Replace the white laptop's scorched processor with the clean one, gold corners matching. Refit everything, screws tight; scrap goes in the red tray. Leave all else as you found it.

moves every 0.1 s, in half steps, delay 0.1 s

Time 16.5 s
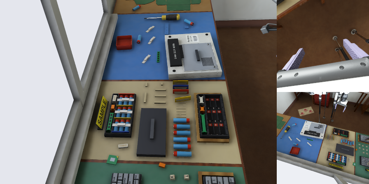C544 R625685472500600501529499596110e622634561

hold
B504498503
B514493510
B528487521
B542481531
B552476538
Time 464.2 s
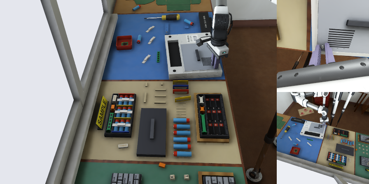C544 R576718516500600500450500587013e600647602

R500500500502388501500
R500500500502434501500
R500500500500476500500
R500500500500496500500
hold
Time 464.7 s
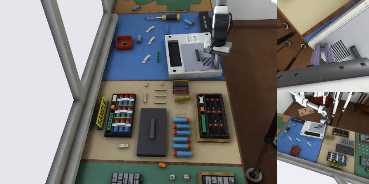C544 R576718517500600500409500541013e600645602

R500500500500500500487
hold
hold
hold
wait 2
R500500500500504500500
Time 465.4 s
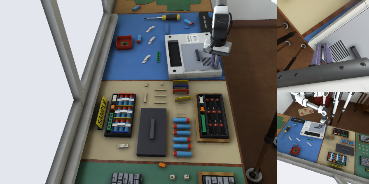C544 R576718517500600500409500541008e600645602

R500500500500540500500
R500500500500588500500
R500500500500622500500e499510502
R500500500498630499500
R500500500498632499500
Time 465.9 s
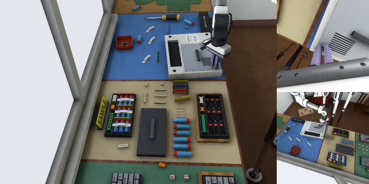C544 R576718517500600500458500591008e600647602

R500500500498632499500
R500500500500632500500
R500500500500630500500
R500500500498630499500
R500500500497632500500
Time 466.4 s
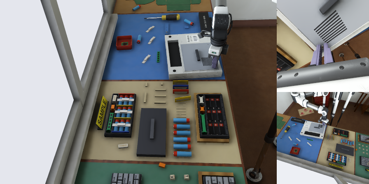C544 R576718516500600500564499577008e600648602

R500500500499632502500
R500500500500632500500
R500500500500630500500
R502500501498632499500
R502500501498632499500
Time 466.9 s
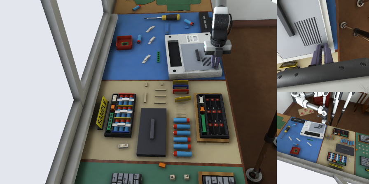C544 R576718516500600500597500476008e600650602

R502500501500632500500e503518503
R502500501500630500500
R502500501500630500500
R502500501498632499500
R502500501498632499500
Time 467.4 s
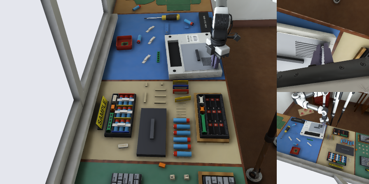C544 R576718516500600500520500402008e601655602

R502500501498632499500e500508500
R502500501498630499500
R502500501500632497500
R502500501500632497500
R502500501501632498500
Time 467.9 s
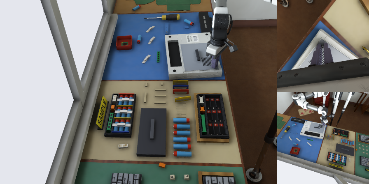C544 R576718516500600500420500440008e601657603

R502500501500628500500
R502500501500590500500
R502500501500542500500
hold
hold
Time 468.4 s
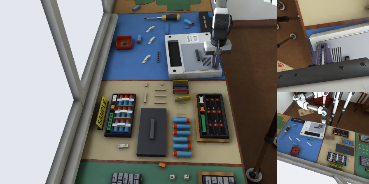C544 R576718516500600500400500499008e601659602

R502500501501500498510
R502500501501500498505
hold
R500500500500498500500
hold
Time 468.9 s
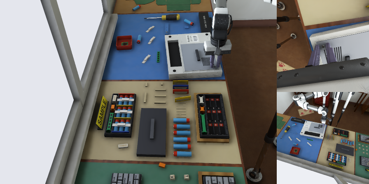C544 R576718517500600500400500499018e601659602

hold
R500500500500496500500
R500500500500460500500
R500500500500412500500e500494500
R500500500500378500500
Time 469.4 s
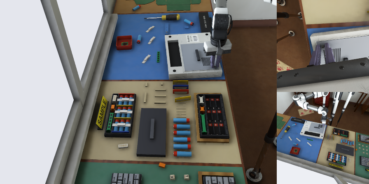C544 R576718517500600500404500472013e601658602

R500500500500370500500
R500500500502368501500e497486500
R500500500502368501500
R500500500500368500500
R500498500500370500500
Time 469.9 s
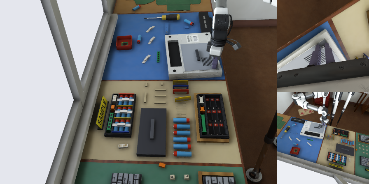C544 R576718517500600500484500401013e601655602

R500500500500370500500
R500500500502368501500
R500500500502368501500
R500500500500368500500
R500500500500368500500e500496500
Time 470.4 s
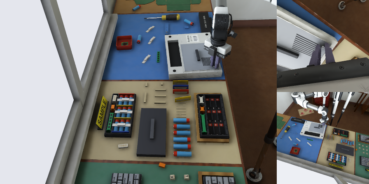C544 R576718517500600500582500443013e600651602

R500500500500368500500
R500500500502368501500
R500502500502370501500e498492499
R500500500502370501500
R500500500500368500500
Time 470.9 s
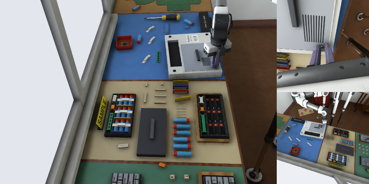C544 R576719517500600500587500549013e600649602

R500500500500368500500e500494500
R500500500501368498500
R500500500502370501500e498494499
R500502500502370501500
R500500500500368500500e500496500
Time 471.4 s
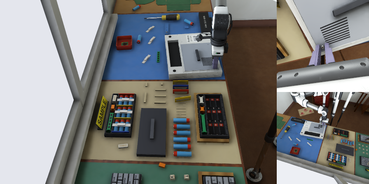C544 R576719517500600500494500600013e600647602

R500500500502368501500
R500500500502368501500e501498498
R500500500502372501500
R500498500501410498500
R500496500500458500500
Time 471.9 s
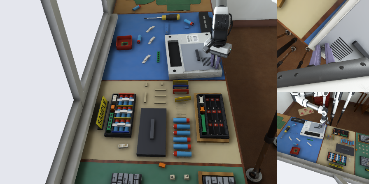C544 R576718517500600500411500545013e600645602

R500500500500490500500
hold
hold
R500500500500500500487
hold
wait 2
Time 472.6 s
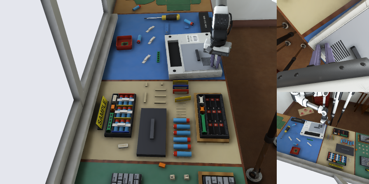C544 R576718517500600500409500540013e600645602

hold
hold
R500500500500520500500
R500500500500566500500
R500500500500606500500
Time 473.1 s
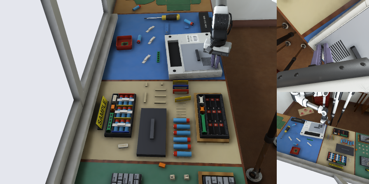C544 R576718517500600500413500549007e600645602

R500500500498626499500
R500500500498630499500
R500500500498632499500e502512501
R500500500500632500500
R500500500500632500500
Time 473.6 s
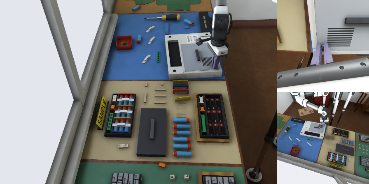C544 R576718516500600500501500600007e600647602

R500500500500632500500
R499500502498632499500
R499500502497632500500
R500500503499632502500e505514504
R502500501500630500500
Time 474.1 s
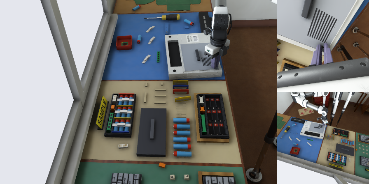C544 R576718516500600500591500541007e600649602

R502500501500630500500
R502500501500632500500
R502500501500632500500
R502500501498632499500
R502500501498630499500
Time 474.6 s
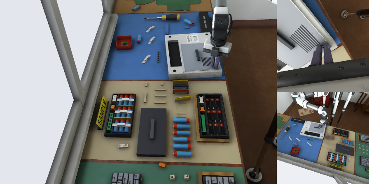C544 R575718516500600500577500436007e601652602

R502500501498630499500e502516501
R502500501501632498500
R502500501500632497500e500518500
R502500501498632499500
R502500501500632500500
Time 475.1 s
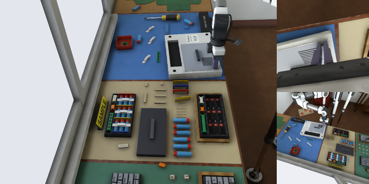C544 R575719516500600500475500403007e601655602

R502500501500630500500e503516500
R502500501498630499500
R502500501498632499500
R502500501498614499500
R502500501500566500500
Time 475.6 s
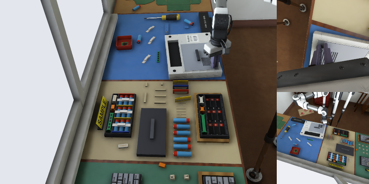C544 R575718516500600500402500480007e601659603

R502500501500524500500
hold
hold
R502500501501498498510
R502500501501498498506
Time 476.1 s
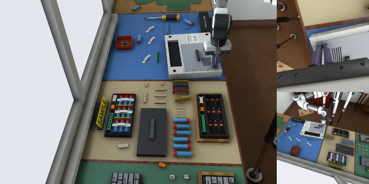C544 R575719516500600500400500499007e601660603

hold
hold
hold
hold
R498500499500496500500
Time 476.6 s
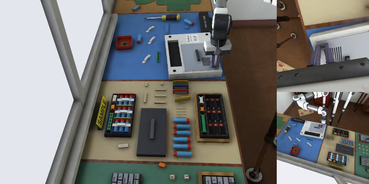C544 R576719517500600500400500499013e601660602

R498500499500460500500
R500500500500412500500
R500500500500378500500
R500500500502370501500e499488502
R501500498502368501500
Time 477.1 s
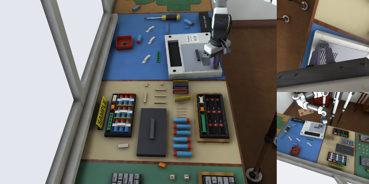C544 R576719517500600500425500433013e601657602

R501500498500368500500
R500500500500368500500
R500500500500370500500e502490501
R500500500500368500500
R500500500500368500500e500490500
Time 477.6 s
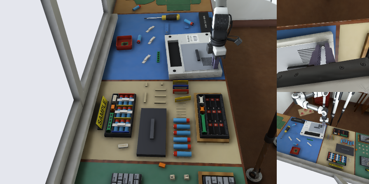C544 R576718517500600500528500404013e601653602

R500502500502368501500
R500498500502370501500e500492500
R500498500500368500500
R500500500500368500500e502492501
R500504500500368500500
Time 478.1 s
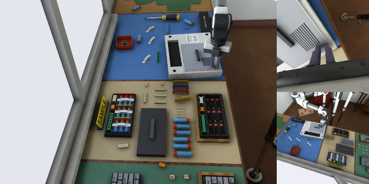C544 R576719517500600500599500484013e600650602

R500500500500370500500e500492500
R500498500502370501500e500492500
R500500500502368501500
R500502500500368500500e498494499
R500500500500368500500
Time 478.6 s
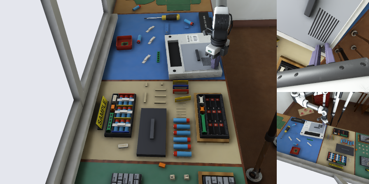C544 R576719516500600500557500582013e600648602

R500498500500370500500e502498501
R500496500502368501500e498492499
R500500500502368501500e498496499
R500504500502368501500
R500498500500370500500e501492498
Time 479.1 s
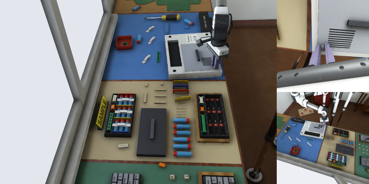C544 R576719517500600500450500587013e600646602

R500498500502372501500
R500500500500410500500
R499498502500456500500
hold
hold
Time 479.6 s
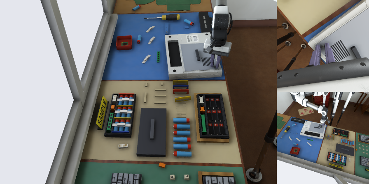C544 R576718517500600500408500540013e600645602

R500500500500502500486
hold
hold
hold
hold
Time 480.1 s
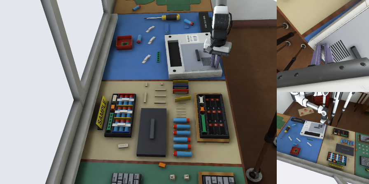C544 R576718517500600500409500541008e600645602

hold
R500500500500502500500
R500500500500540500500
R500500500500588500500
R500500500500622500500
R500500500498630499500
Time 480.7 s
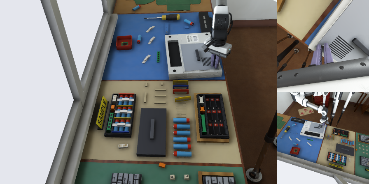C544 R576718517500600500439500579008e600645602

R500500500498632499500
R500500500498632499500
R500500500498632499500e502520501
R500500500498632499500
R499500502500632500500
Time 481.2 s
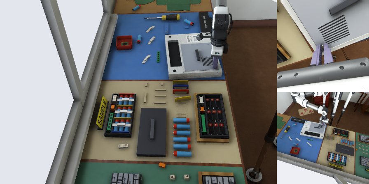C544 R576718516500600500545500589008e600649602

R499500502500630500500
R499500502500630500500
R499500502500632500500
R502500501500632500500e503520503
R502500501500632500500
